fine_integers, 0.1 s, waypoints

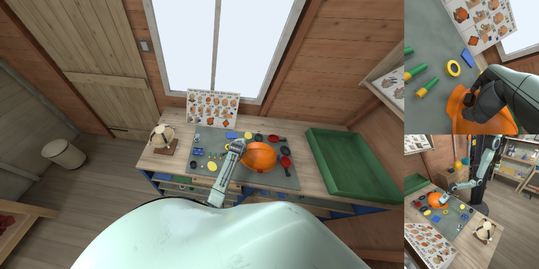R 329 -552 62, -29 -29 -91, 72 -69 0, 28, tips 19 23 148, 20 88 150, 8 53 90, -14 48 80. Base. Head -36 52. Camera 91 -44 880, 50 -36 -78, -59 -81 0
32878,-55237,6175,26870,11480,-5782,2787,1937,2349,14842,1984,8823,14994,791,5268,8983,-1355,4835,7995,0,0,0,-6258,9018

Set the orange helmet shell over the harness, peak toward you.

32870,-55201,6224,26867,11480,-5780,1026,1944,3631,14842,2091,7502,15000,778,5258,8963,-1355,4835,8037,0,0,0,-6234,9018
